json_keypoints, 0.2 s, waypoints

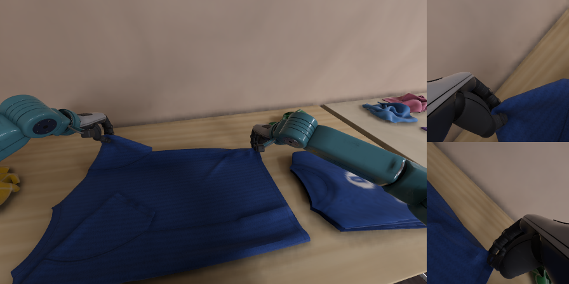R 661 -160 837, 18 4 -98, 96 21 18, 0, tips 18 43 122, 21 57 125, 4 56 125. L 638 355 894, 18 0 -98, -98 0 -18, 0, tips 15 -43 121, 19 -57 125, 4 -55 123. Base. Head 0 40. Camera 211 0 1241, 77 0 -64, 0 -100 0
{"right": {"points": [639.9, -165.0, 955.1, 651.3, -162.3, 835.2, 670.5, -158.1, 838.8], "thumb": [17.6, 43.0, 121.7], "index": [21.3, 56.6, 124.9], "middle": [4.4, 56.1, 124.6]}, "left": {"points": [615.9, 355.2, 1012.4, 628.2, 355.1, 892.6, 647.8, 355.1, 896.3], "thumb": [15.1, -42.7, 121.5], "index": [18.7, -57.2, 124.6], "middle": [3.9, -55.5, 123.3]}, "base": [0.0, 0.0, 0.000], "head": [-0.001, 0.698]}

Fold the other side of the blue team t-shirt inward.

{"right": {"points": [630.3, -166.9, 958.3, 645.9, -163.1, 839.0, 665.0, -159.0, 843.3], "thumb": [18.0, 61.2, 113.3], "index": [19.6, 41.0, 117.5], "middle": [4.7, 49.3, 121.2]}, "left": {"points": [593.3, 351.3, 1026.7, 609.8, 351.9, 907.4, 629.3, 352.7, 911.8], "thumb": [17.8, -60.6, 113.3], "index": [19.9, -41.3, 117.5], "middle": [4.6, -51.6, 121.3]}}
